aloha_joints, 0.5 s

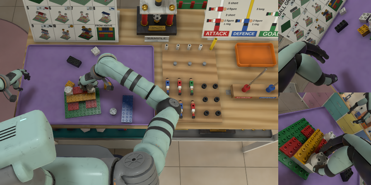R joints 53 33 -51 92 104 -79 -21, 441 -18 871, 1 1 -100, -12 99 1, 28, tips 12 18 104, 21 58 105, 5 59 106. L joints 26 67 -28 128 69 -79 62, 432 250 923, 0 -1 -100, -96 29 0, 39, tips 13 -14 104, 20 -65 105, 5 -65 105. Torso joints 271. Base. Camera 19 -237 1949, 35 0 -94, 1 -100 0
[0.446, 1.170, -0.491, 2.231, 1.201, -1.381, 1.084, 0.49, 0.013, -0.014, 0.104, 0.020, -0.065, 0.105, 0.005, -0.065, 0.105, 0.928, 0.579, -0.894, 1.610, 1.811, -1.374, -0.362, 0.35, 0.012, 0.018, 0.104, 0.021, 0.058, 0.105, 0.005, 0.059, 0.106, 0.271, 0.000, 0.000, 0.000]

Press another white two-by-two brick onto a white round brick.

[0.445, 1.169, -0.491, 2.230, 1.201, -1.380, 1.084, 0.48, 0.013, -0.014, 0.104, 0.020, -0.066, 0.105, 0.005, -0.066, 0.105, 0.943, 0.588, -0.892, 1.624, 1.825, -1.384, -0.343, 0.50, 0.012, 0.012, 0.104, 0.020, 0.065, 0.105, 0.005, 0.065, 0.106, 0.271, 0.000, 0.000, 0.000]
